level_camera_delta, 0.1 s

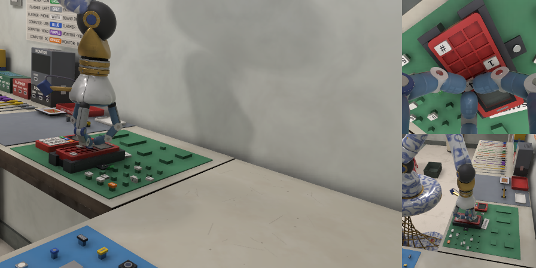R -208 224 678, 1 100 -1, 9 1 100, 9, tips 0 -12 133, 11 7 133, -11 7 132. Base. Camera 1122, 3 24 97, 99 -13 0

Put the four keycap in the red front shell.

R473500502500500501491t500507495i489494492m511494492 B500500500
